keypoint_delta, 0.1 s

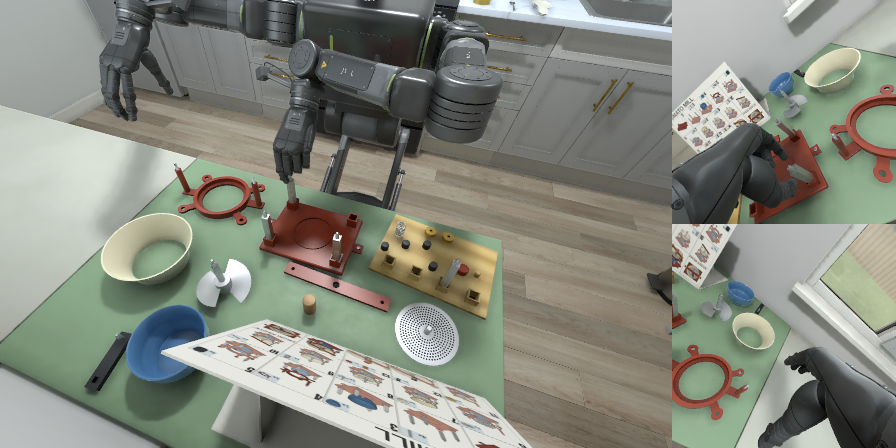R -387 331 612, 0 100 0, -33 0 -94, 96, tips 15 -12 123, 21 106 124, 4 106 125, -13 107 122, -28 104 102. L -89 440 521, -2 100 -4, 29 4 96, 17, tips 15 -24 124, 15 -70 125, 6 -43 74, -10 -41 66, -22 -40 59. Base. Camera 562, 2 76 65, 100 -3 0

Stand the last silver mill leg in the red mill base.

R500500500t500500500r500500500 L500494500498499495500500504t500500500i500501500m500500501r500500500l501501501 B500500500
